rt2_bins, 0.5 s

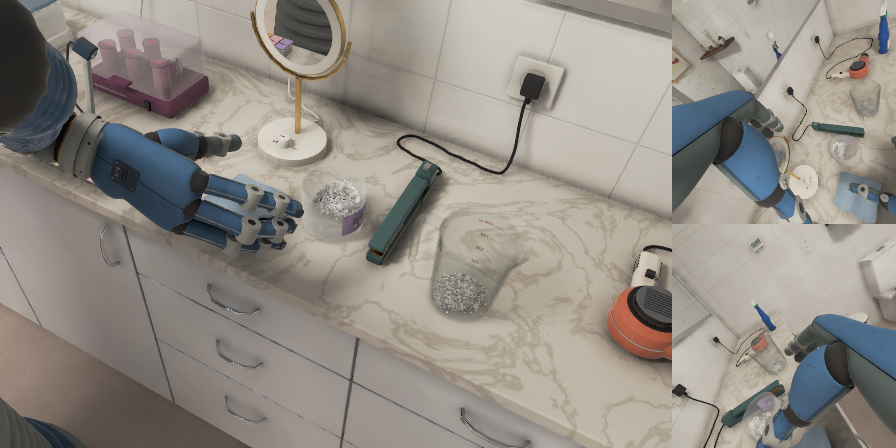R 695 55 169, 87 24 -42, 26 -97 0, 154, tips 26 -18 196, 37 167 198, 7 168 200, -22 169 193. L 705 232 425, 0 0 -100, -100 0 0, 154, tips 26 17 196, 37 -167 198, 7 -168 200, -22 -169 194. Camera 584 -595 742, 25 66 -71, 95 -29 6

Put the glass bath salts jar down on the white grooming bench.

1 128 128 128 128 128 128 1 128 128 128 128 128 128 128 128 128 128 128 128 128 128 128 128 128 128 0 128 128 128 128 128 128 128 128 128 128 128 128
